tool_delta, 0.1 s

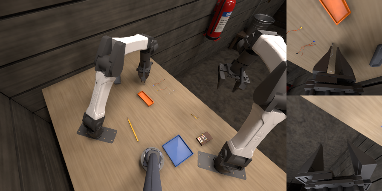R 425 507 396, -5 100 0, -97 -5 24, 75. L 1 600 532, -1 100 0, -98 -1 20, 17. Head 14 55. Camera 635, 0 82 57, 100 0 0

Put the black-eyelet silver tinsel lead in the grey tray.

R500500500 L500498505500499501500
